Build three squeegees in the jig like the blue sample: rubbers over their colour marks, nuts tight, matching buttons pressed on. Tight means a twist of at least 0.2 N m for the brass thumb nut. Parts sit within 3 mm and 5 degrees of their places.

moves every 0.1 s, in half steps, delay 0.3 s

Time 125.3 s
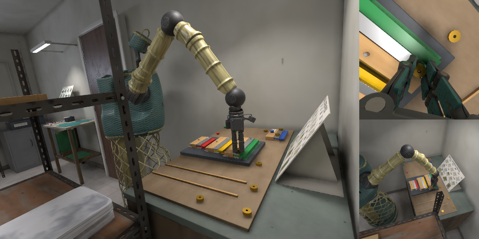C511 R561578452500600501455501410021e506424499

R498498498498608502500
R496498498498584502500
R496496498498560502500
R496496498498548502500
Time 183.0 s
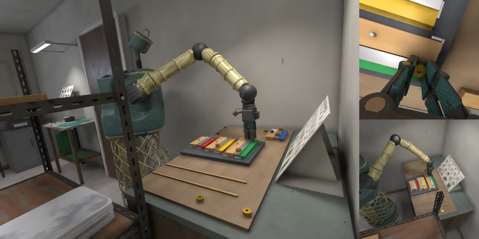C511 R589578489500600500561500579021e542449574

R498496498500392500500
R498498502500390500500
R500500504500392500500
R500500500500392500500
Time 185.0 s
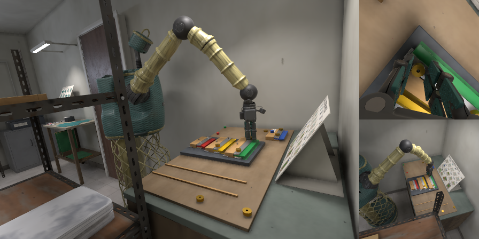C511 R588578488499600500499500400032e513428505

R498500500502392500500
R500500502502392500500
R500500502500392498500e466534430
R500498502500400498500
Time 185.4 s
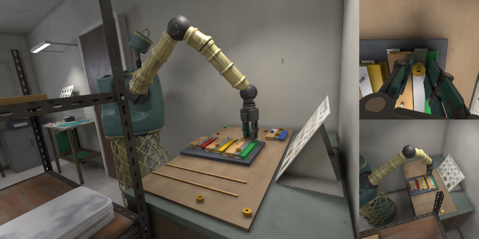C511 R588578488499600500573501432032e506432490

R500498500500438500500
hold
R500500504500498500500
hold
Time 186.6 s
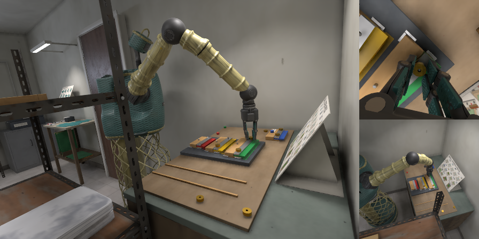C511 R588578488500600500592501461023e505434487

R502496500498610500500
R502496500498608500500
R502496500498608500500
R502496498498608500500
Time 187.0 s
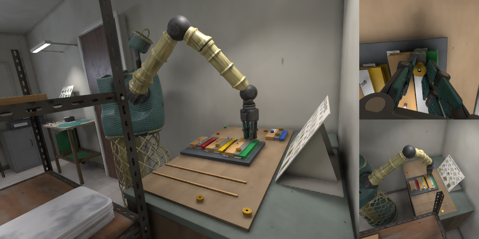C511 R588578489499600501533502406023e512428501

R502498498498608500500e527494568
R502498498498610500500
R502498498498610500500
R502498498498608500500
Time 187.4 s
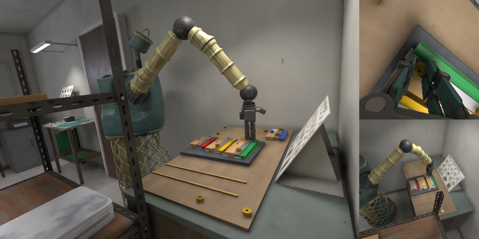C511 R588578489499600501453501412023e518426516

R500498496498608500500
R500498496498608500500
R498498496498610500500
R498498496498610500500
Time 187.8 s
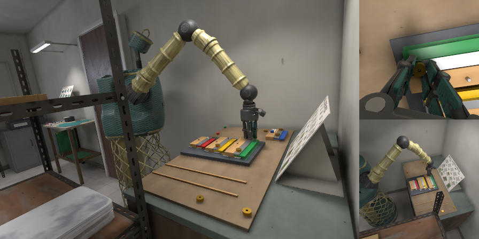C511 R589578489499600501403499475023e525427531

R498498496498608500500
R498500496498608502500
R496500496498610502500
R496500496498610502500
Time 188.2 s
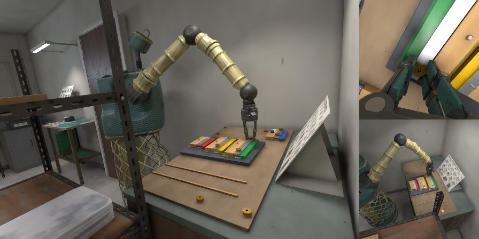C511 R589578489500600502417499555023e531431546

R496498496500608502500
R494500498500608502500
R494500498498608502500
R496500498498602504500
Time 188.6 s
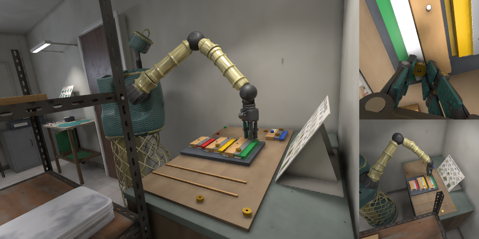C511 R589578489501600501485499599023e537438560

R496500498500564502500
hold
hold
hold
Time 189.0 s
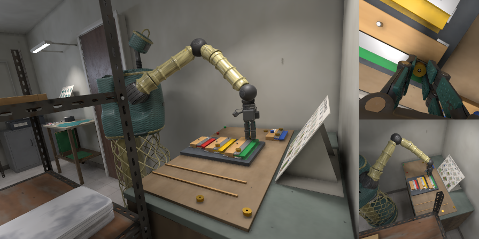C511 R589578489500600501558499582023e541446570

R500498500500500500500
hold
hold
hold
R500500500500500500500
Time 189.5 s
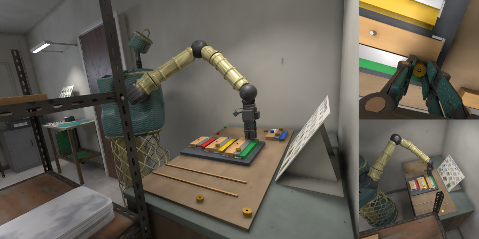C511 R589578488501600500561499579023e541446571

hold
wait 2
R498498500500452500510
R496498500500406500509
R496498498500392500500
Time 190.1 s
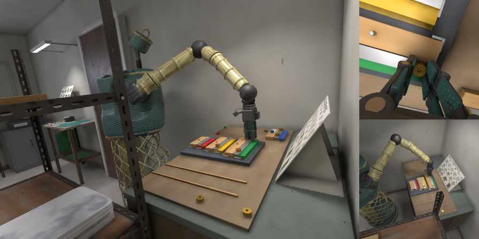C511 R589578488500600500561500579023e541446571

R498498500500390500500
R500498502500390500500
R500500502500392500500
R500500500502392500500
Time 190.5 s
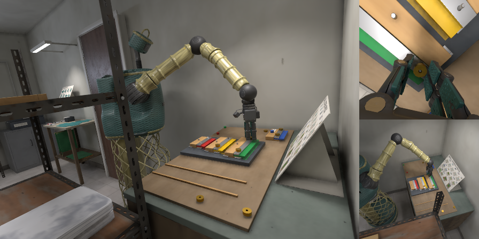C511 R588578488500600500499500600032e537438559

R500498500502392500500
R500498500500392500500
R498500502500392500500
R500498502500392500500
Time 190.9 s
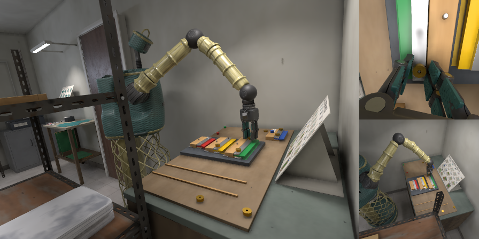C511 R588578488500600501425499567032e531431544

R500498500500392500500
R500500500500392500500
R500500500500392500500
R500498500500392500500
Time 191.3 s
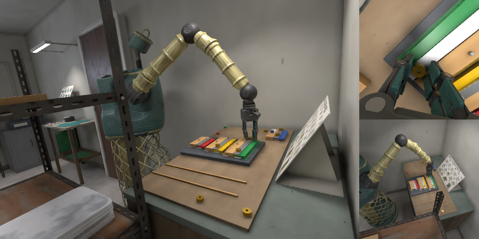C511 R588578489499600501401499490032e525427530

R500498502500392500500
R500500502502392500500
R498500500502392500500
R498500500500392498500
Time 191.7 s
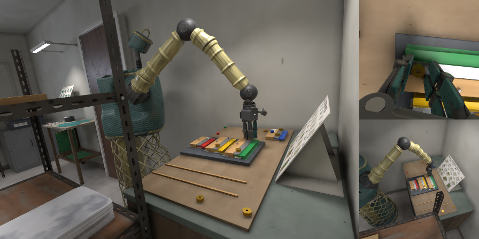C511 R589578488499600500441499419032e518426516

R500500502500392498500
R500498502500392500500
R500498500500392500500
R500500500500392500500
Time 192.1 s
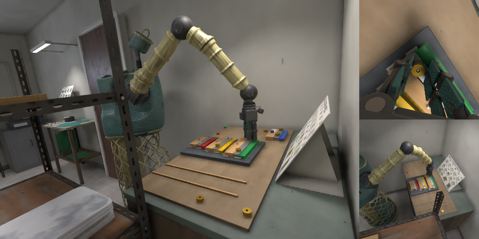C511 R588578488499600500520500402032e511429500

R498502500500392500500
R500500502500392498500
R500498502500400498500
R500498502500438500500
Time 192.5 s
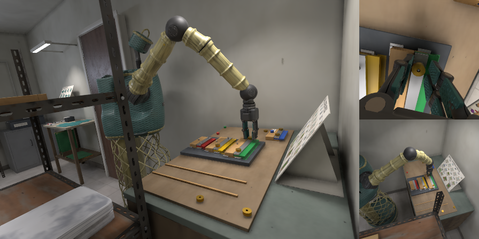C511 R588578488499600500586501449032e504434486

hold
R500500502500498500500
hold
R498498500500508500468
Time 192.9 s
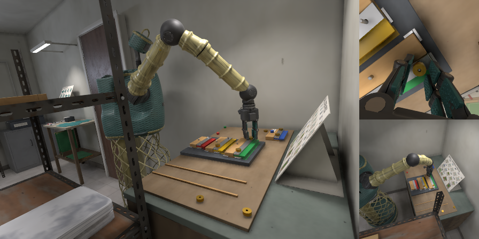C511 R588578488500600500600500505032e500439479

R500498500500544500500
R500500502500582500500
R500498504500598500500
R502498502500600500500
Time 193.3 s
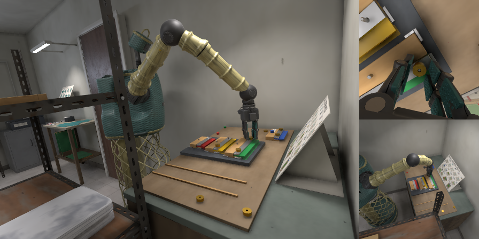C511 R588578488500600500600500498024e501437481

R500498500500602502500e527476556
R502498500500602500500
R500500498498600500500
R500500500498600502500
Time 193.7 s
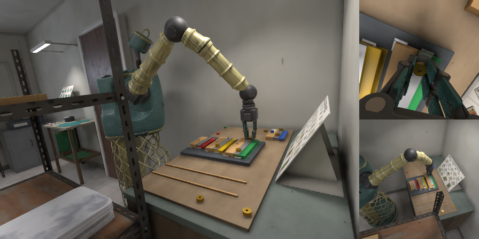C511 R588578489499600501573501432022e507431493

R500498500500602502500
R500498498498602500500
R500500498498600500500
R500500498498600502500
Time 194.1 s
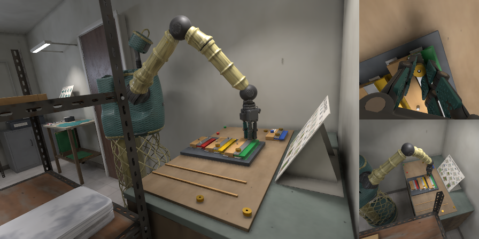C511 R588578489499600501505501400021e514427506

R500498498498600502500
R500498498498600500500
R500498498498602500500
R500498498498598502500
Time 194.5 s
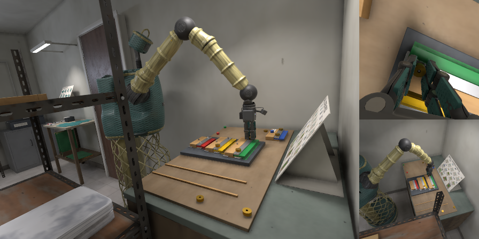C511 R588578489499600501434500425021e520426520

R500498498498576502500
R500498498498554500500
R498498498498546500500
R500498498500542500500
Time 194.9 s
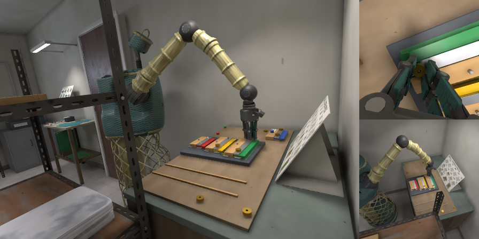C511 R589578489499600502401499489021e526428533

R500500498500530500500
R500500500500488500500
hold
hold
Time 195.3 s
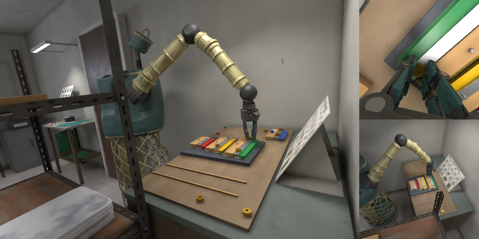C511 R589578489500600502402499522021e528429538

hold
hold
R500500500498518500500
R500500500498538500500
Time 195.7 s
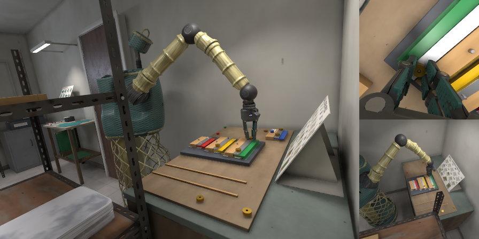C511 R589578489500600501401499515021e528429537

R500500502498546500500
R500500500498544500500
R500500500500534500500
R500500500500522500500
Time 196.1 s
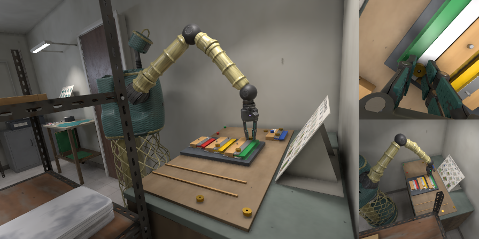C511 R589578489500600501405499532022e530430542

R500500500500516500500
R500500500500514500500
R500500500500514500500
R500500500498514500500
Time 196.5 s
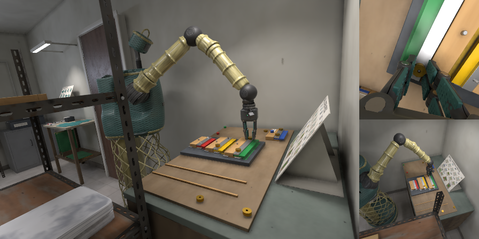C511 R589578489499600500414499551023e531431545

R500500500498514500500
R500500500500512500500
R500500500500512500500
R500500500500510500500
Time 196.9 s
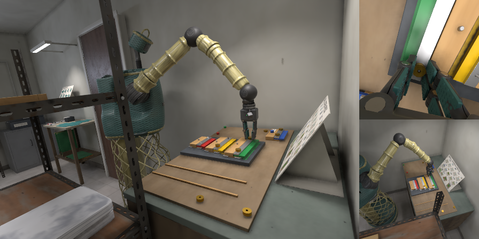C511 R589578489499600500419499558022e532432547

R500500500500510500500
R500500502500510500500
hold
R500500500
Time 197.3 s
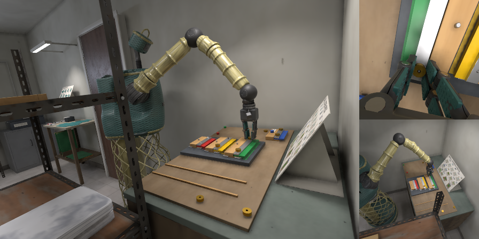C511 R588578489499600500424499565022e532432548

hold
hold
R500500500500514500500
R500500500500526500500
R500500500500530500500
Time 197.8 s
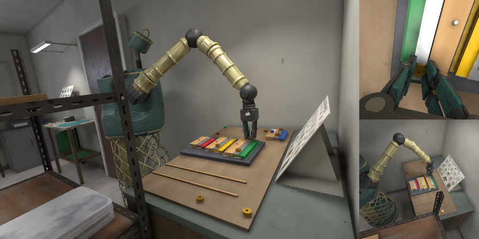C511 R589578489499600500426499567022e533432549

R500500500498530500500
R500500500498520500500
hold
hold
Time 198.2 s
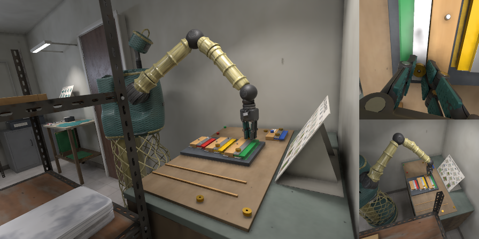C511 R589578489499600500442499581021e534434553

R500500500500518500500
R500500500500534500500
R500500500500540500500
R500500500500542500500
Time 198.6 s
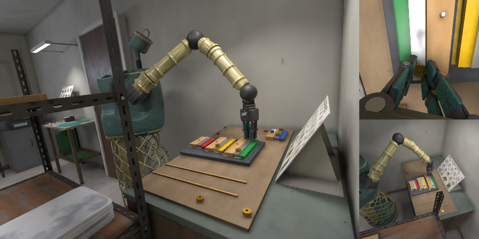C511 R589578489499600500448499586021e535435554

R500500500500542500500
R500500500500542500500
R500500500500484500500
hold
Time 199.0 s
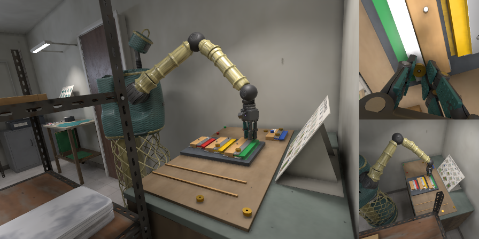C511 R589578489499600501476499597023e537437559

hold
hold
hold
R500500500500516500500
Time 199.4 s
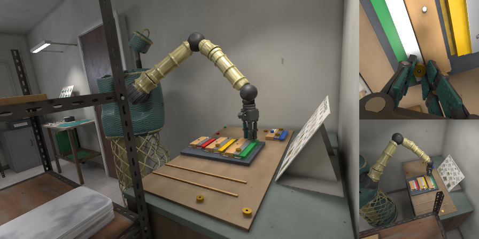C511 R589578489499600501470499595022e536437558

R500500500500534500500
R500500500498540500500
R500500500498538500500
R500500500500528500500
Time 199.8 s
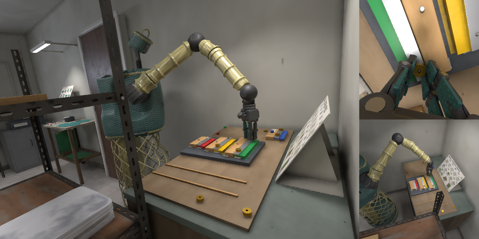C511 R589578489499600501481499598022e537438559

R500500500500518500500
R500500500500512500500
R500500500498510500500
R500500500498510500500
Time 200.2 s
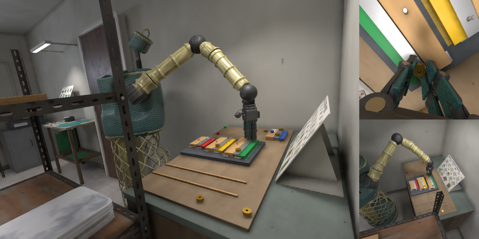C511 R589578489499600501502499600021e538440562

R500500500500510500500
hold
hold
R500500500500516500500
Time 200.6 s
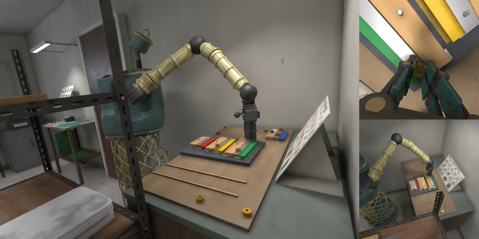C511 R589578489499600501510500599021e538441564

R500500500500528500500
R500500500500532500500
R500500500498530500500
R500500500498520500500
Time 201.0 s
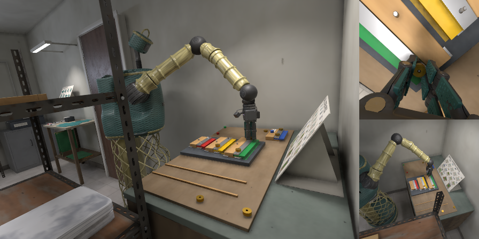C511 R589578489499600501521499598021e539442565

hold
hold
R500500500500502500514
hold
